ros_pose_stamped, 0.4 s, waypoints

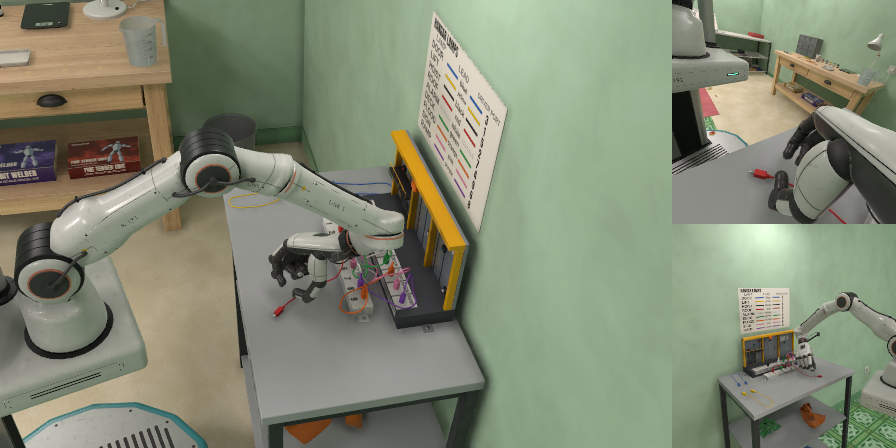R 530 -29 843, -41 -4 -91, -36 92 12, 10, tips 24 44 155, 25 89 157, 9 62 105, -14 57 94, -30 55 85. Base. Camera 66 -1074 2033, 37 66 -65, 89 -45 4
pose: {position: {x: 0.5296, y: -0.0288, z: 0.8431}, orientation: {x: 0.195, y: -0.958, z: -0.020, w: 0.208}}
gripper: {position: 0.0105}
thumb: {thumb_x: 0.0243, thumb_y: 0.0438, thumb_z: 0.1547}
index: {index_x: 0.0246, index_y: 0.0894, index_z: 0.1568}
middle: {middle_x: 0.0093, middle_y: 0.0618, middle_z: 0.1049}
ring: {ring_x: -0.0142, ring_y: 0.0569, ring_z: 0.0938}
little: {little_x: -0.0302, little_y: 0.0551, little_z: 0.0846}
base: {forward: 0.0000, left: 0.0000, turn_left: 0.000}

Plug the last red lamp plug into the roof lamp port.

pose: {position: {x: 0.5259, y: -0.0360, z: 0.8411}, orientation: {x: 0.221, y: -0.943, z: 0.054, w: 0.242}}
gripper: {position: 0.0114}
thumb: {thumb_x: 0.0244, thumb_y: 0.0434, thumb_z: 0.1547}
index: {index_x: 0.0244, index_y: 0.0890, index_z: 0.1567}
middle: {middle_x: 0.0092, middle_y: 0.0620, middle_z: 0.1052}
ring: {ring_x: -0.0143, ring_y: 0.0570, ring_z: 0.0934}
little: {little_x: -0.0305, little_y: 0.0560, little_z: 0.0843}
base: {forward: -0.0001, left: 0.0001, turn_left: 0.000}
